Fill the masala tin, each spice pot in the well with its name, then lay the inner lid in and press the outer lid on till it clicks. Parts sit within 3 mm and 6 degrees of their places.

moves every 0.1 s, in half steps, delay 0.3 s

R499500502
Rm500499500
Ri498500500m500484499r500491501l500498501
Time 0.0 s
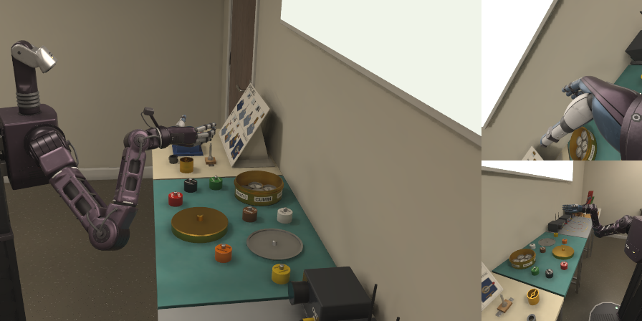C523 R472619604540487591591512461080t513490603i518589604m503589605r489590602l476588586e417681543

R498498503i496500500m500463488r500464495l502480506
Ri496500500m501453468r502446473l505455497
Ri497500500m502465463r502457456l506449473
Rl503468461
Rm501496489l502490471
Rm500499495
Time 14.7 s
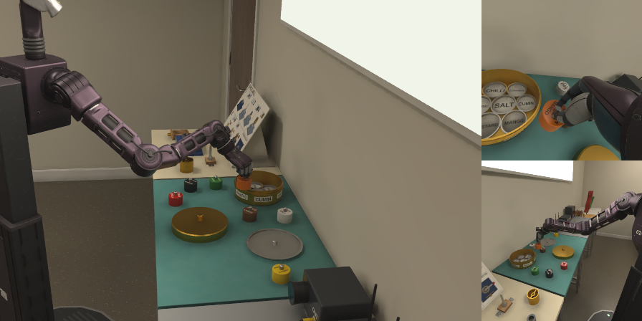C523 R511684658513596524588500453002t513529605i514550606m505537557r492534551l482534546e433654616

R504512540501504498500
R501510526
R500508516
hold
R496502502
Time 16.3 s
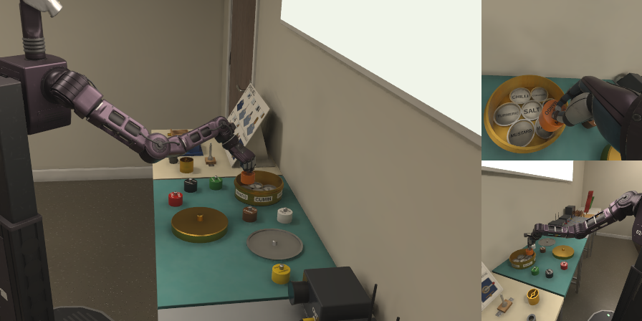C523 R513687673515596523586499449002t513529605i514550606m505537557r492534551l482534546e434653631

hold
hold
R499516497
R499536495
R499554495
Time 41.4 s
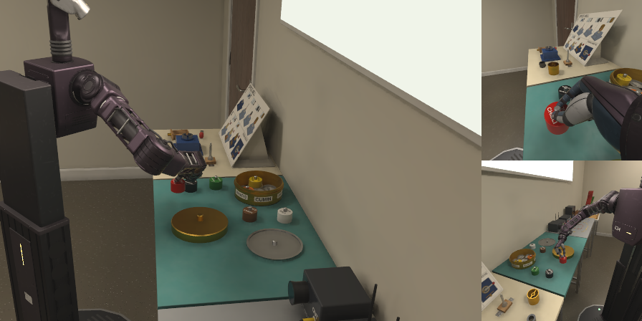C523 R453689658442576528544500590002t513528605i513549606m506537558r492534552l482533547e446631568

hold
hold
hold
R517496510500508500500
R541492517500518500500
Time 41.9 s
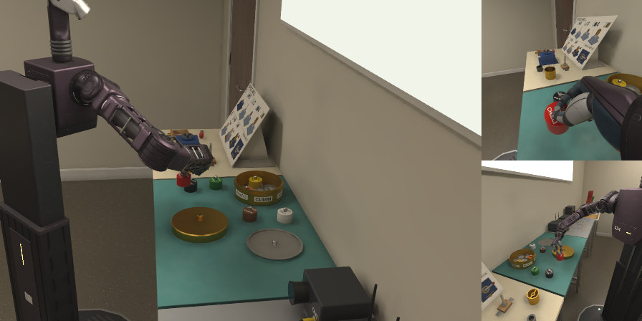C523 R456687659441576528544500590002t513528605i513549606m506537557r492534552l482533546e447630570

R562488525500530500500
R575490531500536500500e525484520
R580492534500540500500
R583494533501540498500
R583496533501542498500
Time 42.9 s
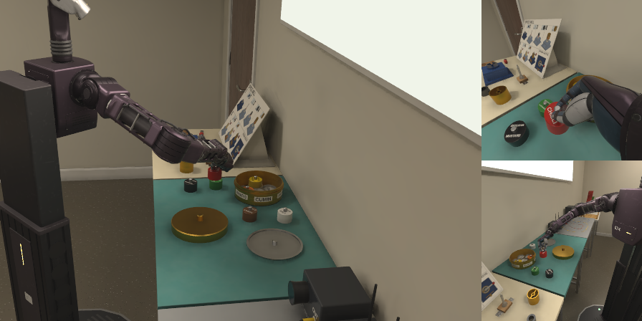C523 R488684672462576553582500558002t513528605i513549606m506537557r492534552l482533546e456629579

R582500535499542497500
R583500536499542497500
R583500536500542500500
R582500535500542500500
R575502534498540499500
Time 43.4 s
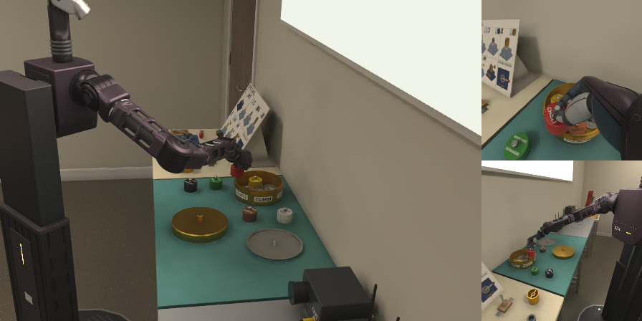C523 R509684680482576562596500528002t514528605i513549606m506537557r491535551l482533546e456642591

R570504531499538497500
R561508527499534497500
R551510524498528499500
R540514519498522499500
R531514514498516499500
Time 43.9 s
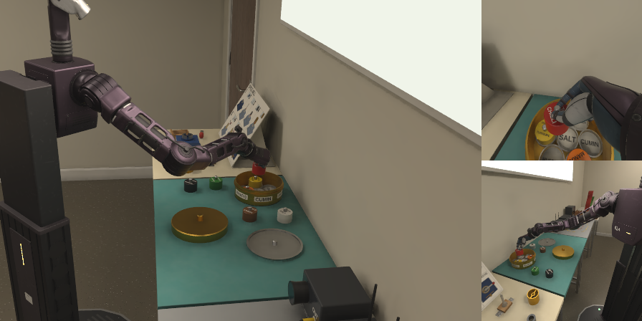C523 R528685687502576565600500497002t514528605i513549606m506537557r491535551l482533546e457651610

R520512510500510500500
R510508506
R503504502t500506499
hold
hold
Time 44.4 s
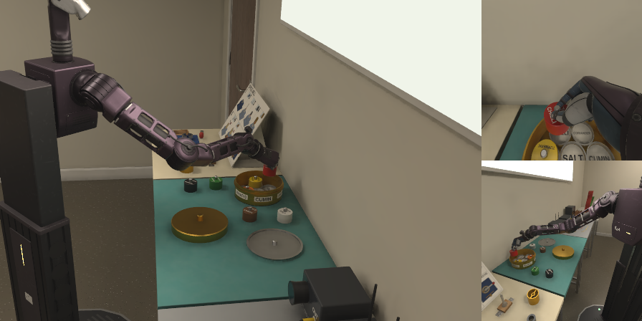C523 R536688691509576564599501486002t514528605i513549606m506537557r491535551l482533546e458652620

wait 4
R496498500
hold
R497496498
hold
hold
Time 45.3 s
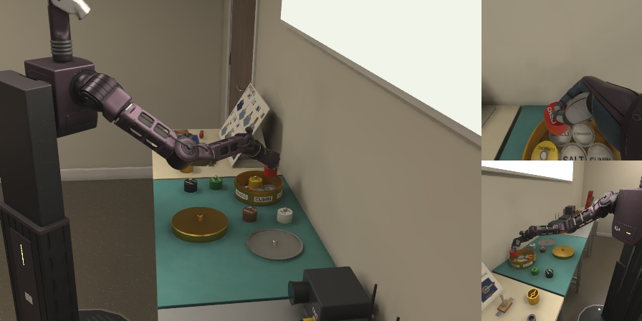C523 R536688691509576564599500486002t514528605i513549606m506537557r491535551l482533546e458652621

hold
R497516498
R496536495
R496552495
R498554496
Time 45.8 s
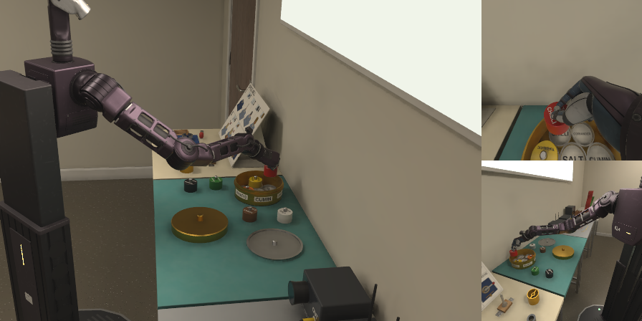C523 R536689690509576564599500486002t514528605i513549606m506537557r491535551l482533546e458652621

R497550498
R498542499
R497532501
R497522501
R497510498
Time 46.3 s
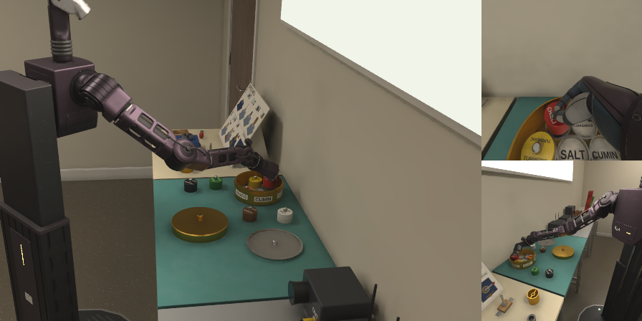C523 R536701690509576564599500486002t514528605i513549606m506537557r491535551l482533546e456655625

R497502498
hold
R497498501
hold
hold
hold
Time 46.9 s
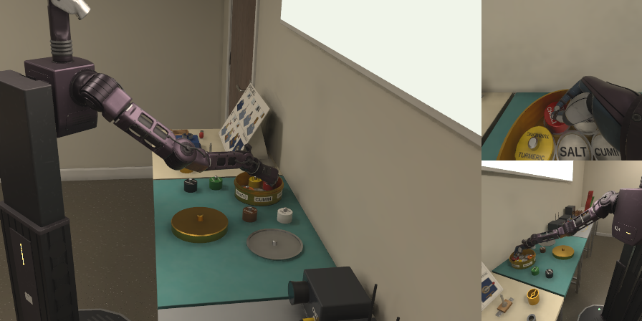C523 R536705690509576564599500486002t514528605i513549606m506537557r491535551l482533546e455655626

Rt500503499i500497499
Rt500499500i500499500
Rt500498500i500502500
Rt500496500i499504500
Rt500493499i499508499m500500501r500500501l500500501
Rt500495499m500500502r500499502
Rt499498500i500504500r500499503l500500502
Rt499500500i500501500m500500502
R497486501r500500502
R497462501i500499500m499500502l500500501
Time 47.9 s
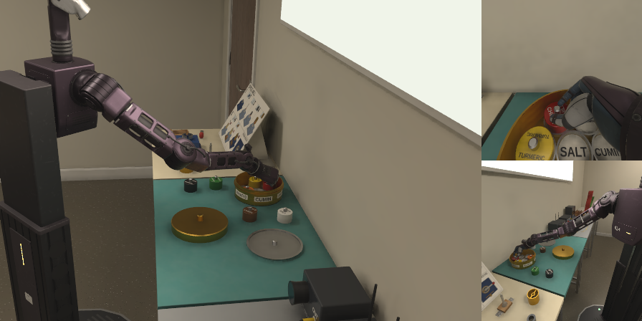C523 R536705690509576564599500486013t513521604i512557605m506537559r491534552l482533547e455655626

R483442497501494498500r500500501
R456434495501482498500m500500502r500500501l501500501
R422448490500470500500e498492406
R394472490502462501500m500500501e493490398
R376492489502458501500l500500501
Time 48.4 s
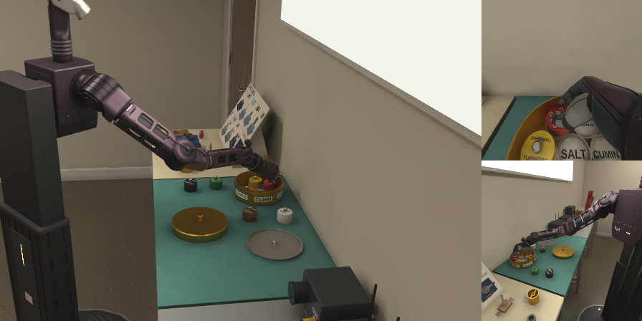C523 R534697690508576565599500488012t513522605i513557606m505536561r491534555l481533549e455655619

R371500490502458501500
R375500490502458501500
R373500489501458503500
R376500489501458503500
R378500490501458503500
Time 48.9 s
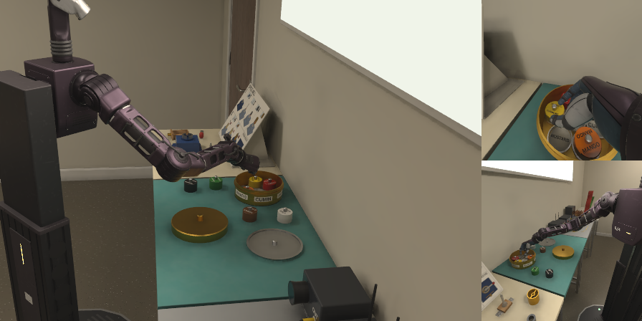C523 R508692687489576564598499518012t513522605i513557605m505536562r491534555l482533550e452653597

R386502492502462501500
R395504493502464501500
R408506494502468501500
R422510493501474503500
R438516495501478503500
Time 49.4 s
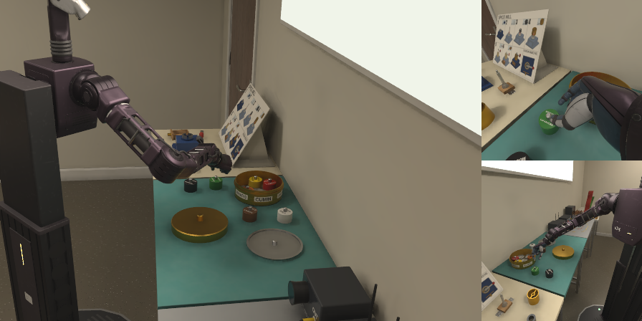C523 R480692685469575558588500548012t513522605i513557605m505536562r491534555l482533550e451646585

R450520498501482503500
R465518500502488501500
R477514500
R487510499
R493504500
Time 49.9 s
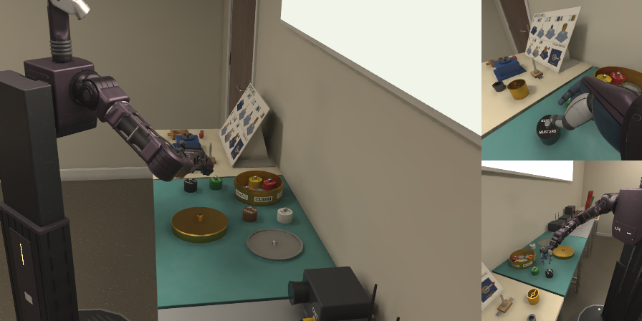C523 R464696683457574551577500564012t513522605i513557605m505536562r491534555l482533550e451644583

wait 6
R499500502
hold
hold
hold
R496512507
R494524510
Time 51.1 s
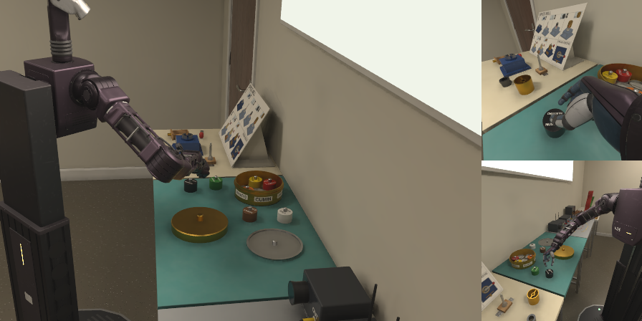C523 R461698683456574551576500565012t513522605i513557605m505536562r491534555l482533550e450645583

R493532512
R492530509
R493526508
R494520506
R495512504
hold
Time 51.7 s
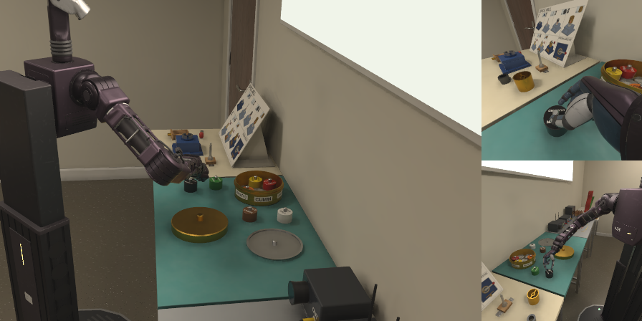C523 R460703685456574551576500565012t513522605i513557605m505536562r491534555l482533550e448650586

hold
hold
Rt500505500i500494500
hold
Rt500505500i501494500
Rt500505500i501494500
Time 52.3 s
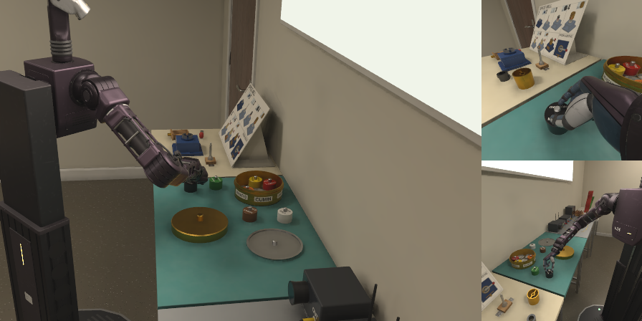C523 R460705685456574551576500565011t513522605i513556606m505536562r491534555l482533550e448651586

Rt500505500i501494500
Rt500501499i500498499
Rt501505498i501494497m500500499r500500499l500500499
Rm500500497r500500498l500500498
Rt501507498i501494498r500500497
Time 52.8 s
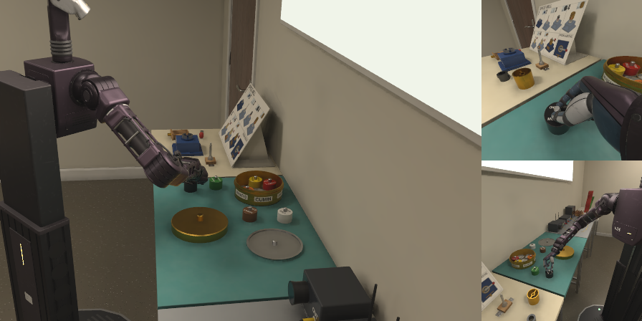C523 R460705685456574551576500565003t513527605i513549606m505536562r491534555l482533550e448651586

Rt500506499m500500497l501500498
R499488502m500500498r500500498l501500498
R499468502m500500498r500501498
R502442501
R507420500
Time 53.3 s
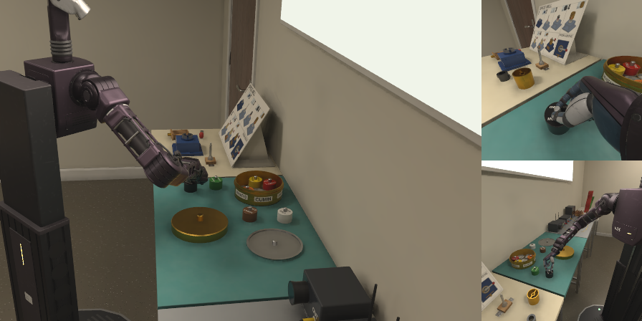C523 R460705685456574551576500565003t513527605i514549605m505537559r491534552l482533547e448651586

R522416502
R538432502
R540458503
R524480503e520470502
R506494501
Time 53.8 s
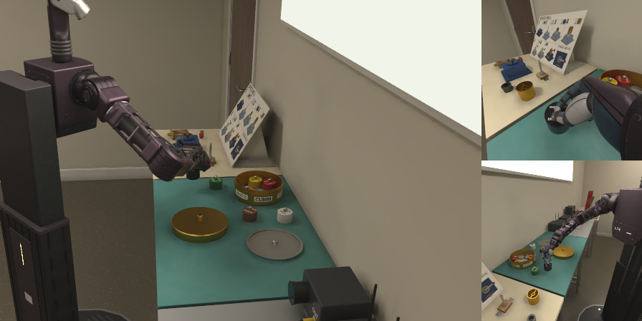C523 R464689685456574551576500565003t512527605i514549605m505537558r492534551l482533547e453642584

R497498501501500498500
hold
hold
R520496502
R546490502499502502500
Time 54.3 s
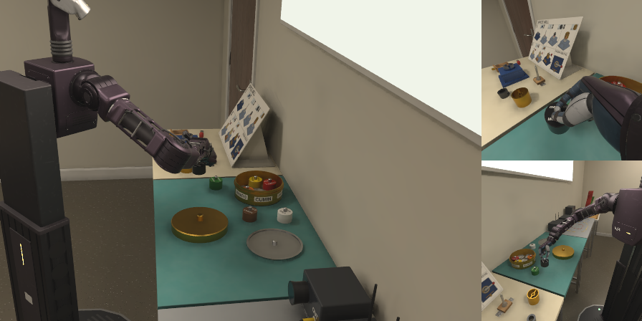C523 R468686685457574551576500565003t512527605i514549605m505537558r492534551l482533547e455638584

R577486504496506502500
R594486503496508502500t501507498m500500499l500501499
R603490503496508502500
R604492502498508503500
R596496504499508502500
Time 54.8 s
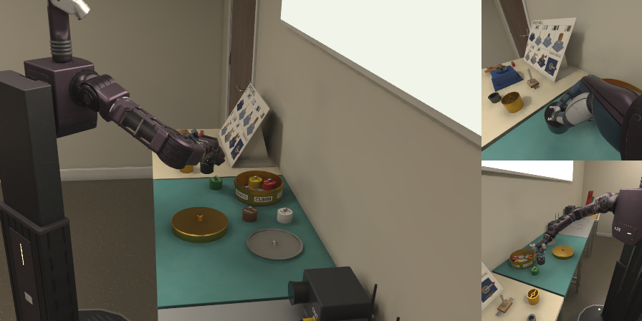C523 R480684686457574551578502563003t512527605i514549605m505537557r492534551l482533546e459635588

R588500504497506501500
R575506503497506501500
R562508502497506501500
R548512501
R535514500
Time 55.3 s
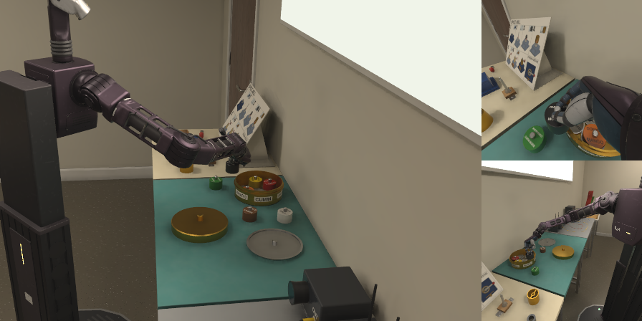C523 R503684686458574552581505559002t512528605i514549605m505537557r491534551l482534546e461640598

R523512500
R513508501500502500500
R506504501
hold
hold
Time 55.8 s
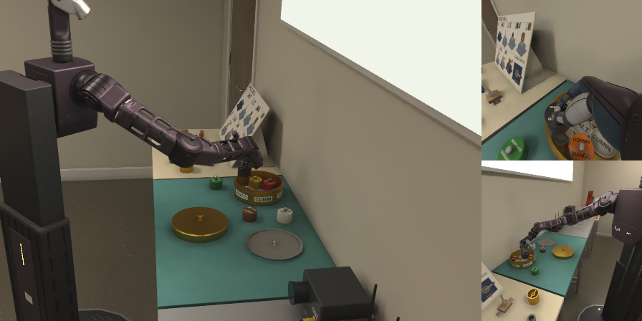C523 R512687686458574553582505557002t512528605i514549605m505537557r491534551l482534546e462643606

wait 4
R498496499
hold
Rt502506498i500495499
hold
hold
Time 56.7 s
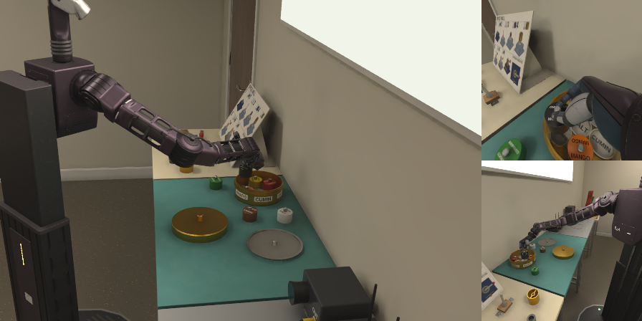C523 R512688686459574553582505557002t512528605i514549605m505537557r491534551l482534546e462643606

R496516500
R493536500
R493554500
R493558500
R496554500
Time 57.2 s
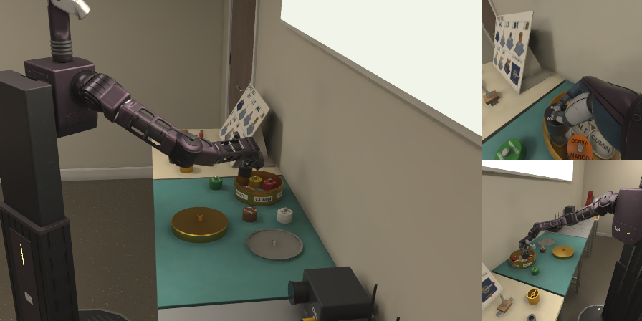C523 R512689686459574553582505557002t514528604i513550606m505537557r491534551l482534546e461644607

R497546501
R497532501
R497522501
R497514498
Rt498504499i501493498
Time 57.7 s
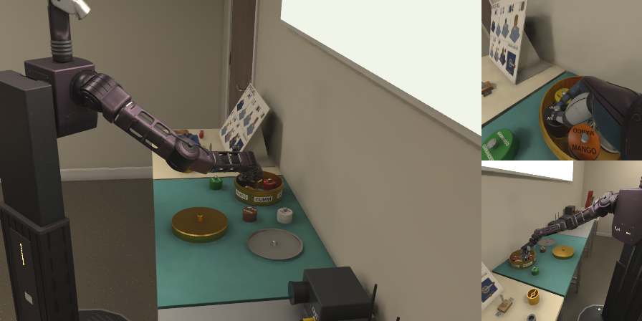C523 R512702686459574553582506557002t514528604i513550606m505537557r491534551l482534546e459650613

R495508501
R495508501
Rt496503500
hold
hold
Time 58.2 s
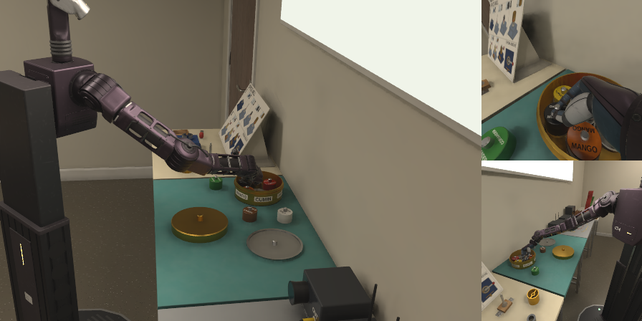C523 R512703686459574553582505556001t516530604i513551606m505537557r491534551l482534546e458650614

R495498501t495502499i502491497
R495488501
R495484501
R497482501
Rt500506499i500495499
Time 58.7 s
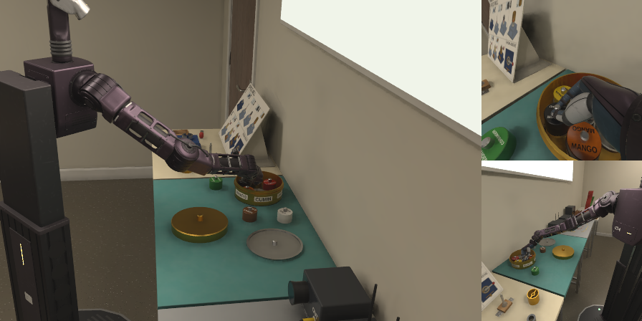C523 R512703686459574553582505557002t514529604i513550606m505537557r491534551l482534546e459650613

hold
Rt502506499
hold
hold
R496502502497500505500i501493498
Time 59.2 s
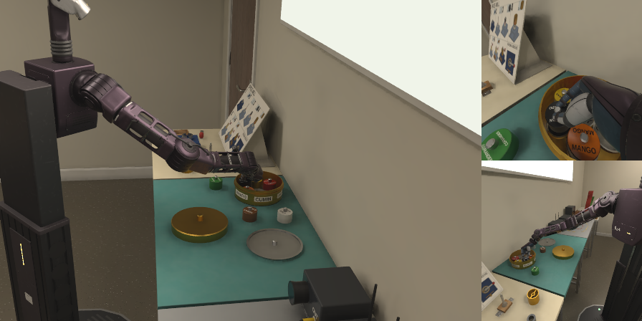C523 R512701686459574553582505557002t510528605i513549606m505537557r491534551l482534546e459649612

R496508502492500509500
R498510503491500511500
R499510502491500511500
R497510501
R496510500
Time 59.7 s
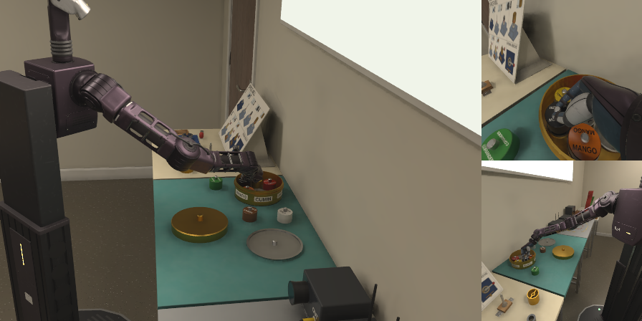C523 R512702686456574551582510556002t511528605i513549606m505537557r491534551l482534546e460649615

hold
hold
R493506500
hold
hold
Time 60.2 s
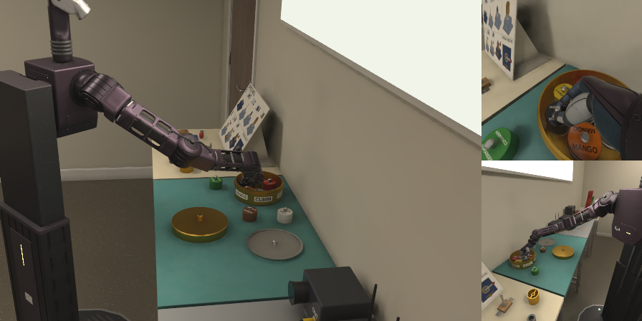C523 R512703686453573549582515556002t512528605i513549606m505537557r491534551l482534546e460648617

hold
hold
R496492495
R496484495
R496480495
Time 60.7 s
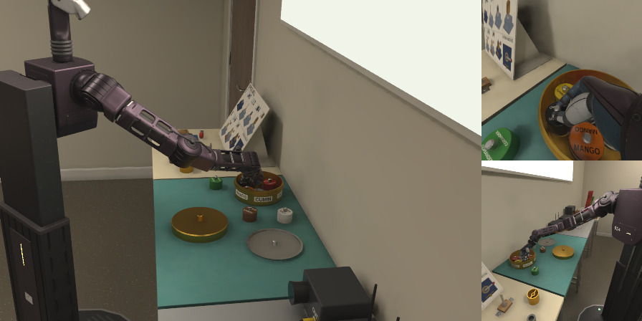C523 R512704687453573549581515556002t513529605i513550606m505537557r491534551l482534546e460648618

R496480500t502506499
hold
hold
hold
hold
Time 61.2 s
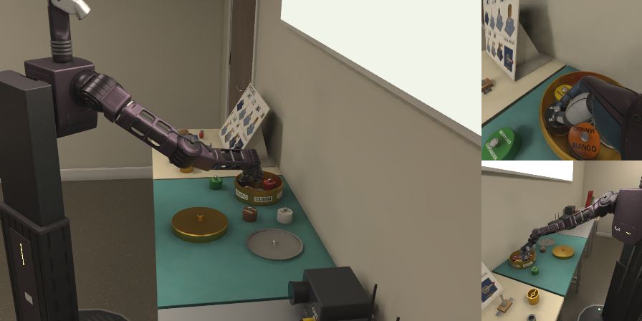C523 R512700686453574548581515556002t512528605i513549606m505537557r491534551l482534546e461647615

hold
R498502499505500496500
R499508497510500492500
R498512496512500488500
R497512498511500490500
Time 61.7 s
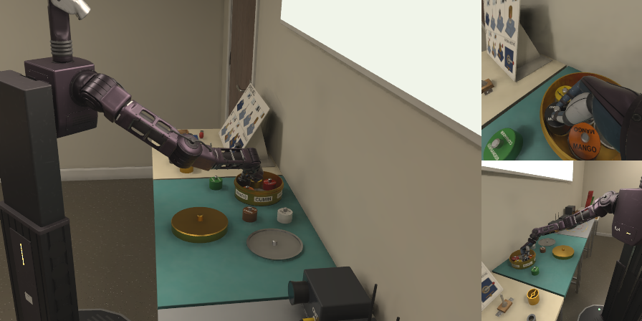C523 R512700686453574549581515556002t513528605i513549606m505537557r491534551l482534546e460648615

R496514500
R497512501
R498506499
hold
hold
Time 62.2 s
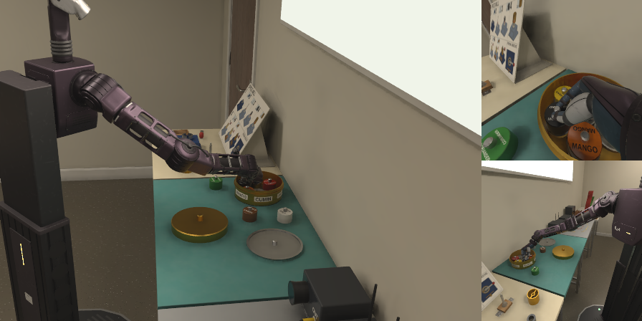C523 R512704686458573554582506557002t513528605i513549606m505537557r491534551l482534546e458651615

R497498501
hold
hold
hold
Rt501505498i501495498
Rt500502500i500498500
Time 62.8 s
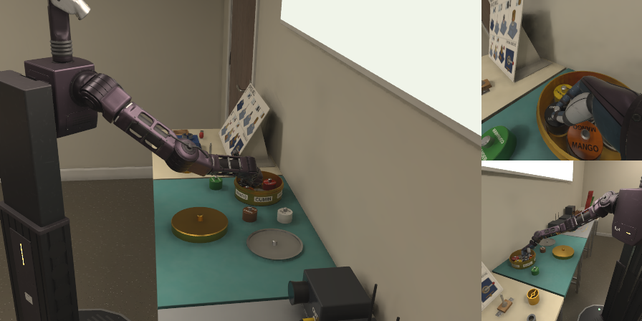C523 R512704686458573554582506557002t513528605i513549606m505537557r491534551l482534546e458651615

Rt500499500i500501500
Rt500497500i500503500
Rt500495500i499505500
Rt500493499i499508499m500500502r500500502l500500501
Rt500496499i499506499m500501503r500499502
Rt500499499i500503499m500501503r500499503l500500501
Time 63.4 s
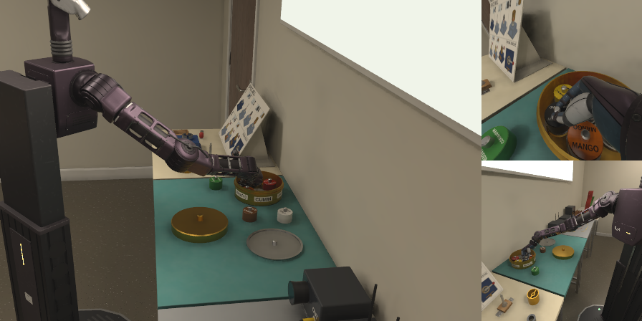C523 R512704686458573554582506557006t513525605i513551606m505537557r491534551l482534546e458651615

R497496501t500501500m500500502l500500501
R498478499m500500502r500500502l500500501
R496458500499502497500l500500501
R482440499499512497500m500500502r500500501l500500501e510468433
R464438502501520498500l500500501e508456414
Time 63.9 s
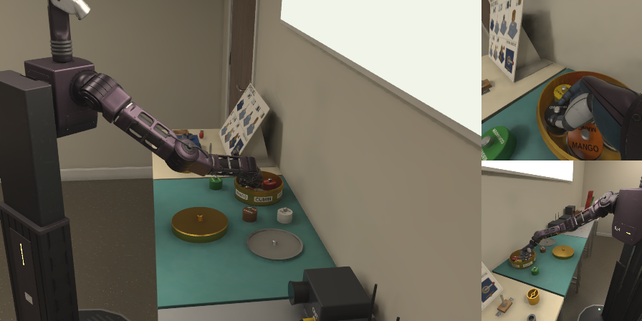C523 R512704686458573554582506557013t513521604i513557605m505537560r492533554l482534547e458651614

R444456504503526499500e504456416
R429480509503526499500l501499502e492476435
R421494511505526499500e476508451
R419500514505528499500e454546463
R426504511504530498500
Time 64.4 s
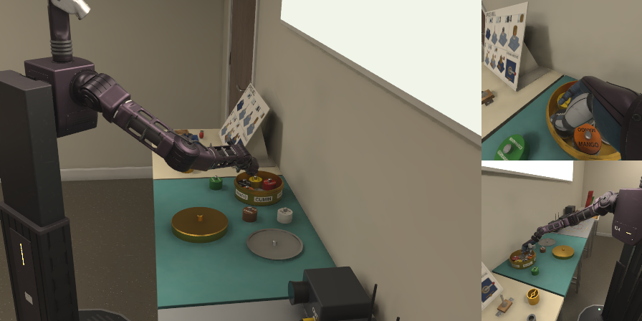C523 R506693686467574559589504545013t513522605i513557605m505537562r492533555l481534549e459642597

R437508509504530498500
R450512505504524498500
R460516504501518498500
R469518505501512498500
R481516505
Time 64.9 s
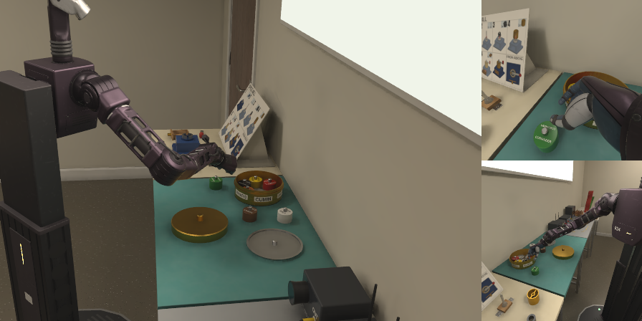C523 R489693689483572567597501524013t513522605i513557605m505537562r492533555l482533550e446657592

R489512503
hold
R497502501
hold
hold
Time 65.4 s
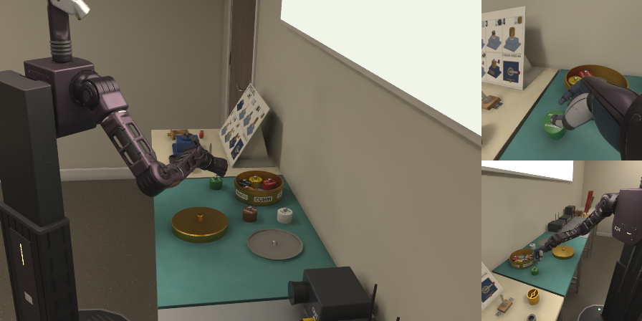C523 R484697689488572569599500517013t513522605i513557605m505537562r492533555l482533550e440662593

hold
hold
hold
R499500502
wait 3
R496512507
R496524511
R496532514498502499500
R497532512
R497526510
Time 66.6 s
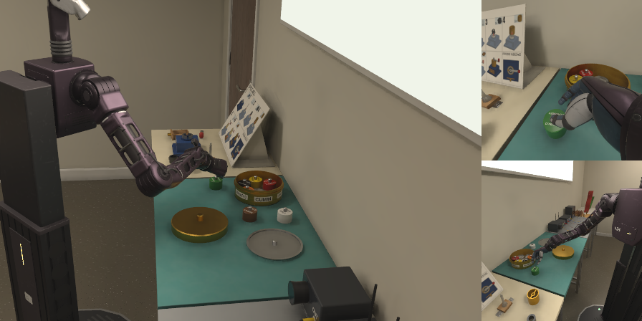C523 R484699690488572568599500517013t513522605i513557605m505537562r492533555l482533550e439664594

R498520508
R497512505
hold
hold
hold
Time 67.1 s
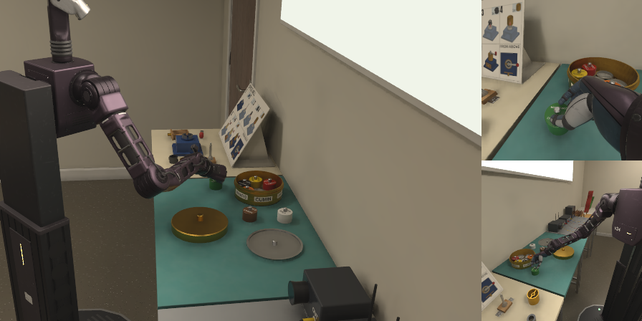C523 R483705692489572568599500516013t513522605i513557605m505537562r492533555l482533550e437667598

Rt500505500i500496500
hold
Rt500505500i500496500
Rt500505500i500496500
Rt500505500i500496500
Rt500505500i501496500
Rt500502499i500499499
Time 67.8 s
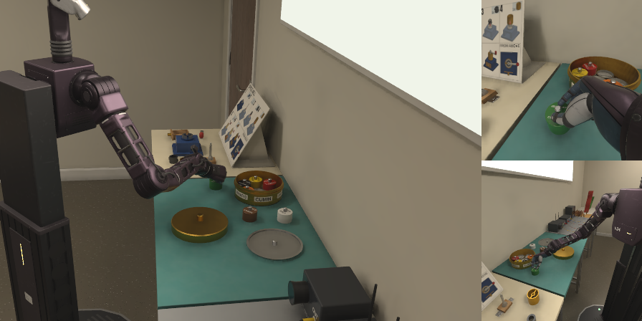C523 R483705693489572568599500516006t513527605i513553605m505537562r492533555l482533550e437667598

Rt501505498i501495498m500500499r500501499l500500499
Rt500505498m500500497r500500498l500500498
Rr500500497
R499496502m500500497l500500498
R499478502m500500497r500500498l500500498
